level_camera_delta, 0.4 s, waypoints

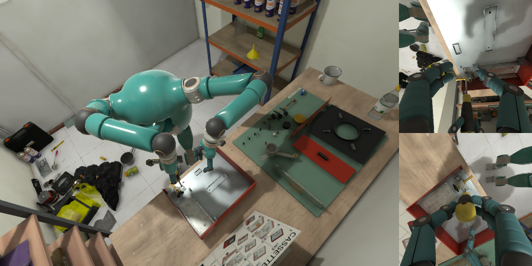R -205 767 317, -10 99 0, -14 -1 99, 23, tips 0 -22 145, 12 17 146, -12 20 146. L -98 830 380, -32 93 -17, 44 -1 -90, 46, tips 0 32 145, 12 -31 147, -12 -31 146. Base. Camera 972, -11 83 54, 99 13 0

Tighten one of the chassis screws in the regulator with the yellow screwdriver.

R501500501502400500485t500536480i500469484m500470486 L500500500500500500499t500500500i500500500m500500500 B500500500
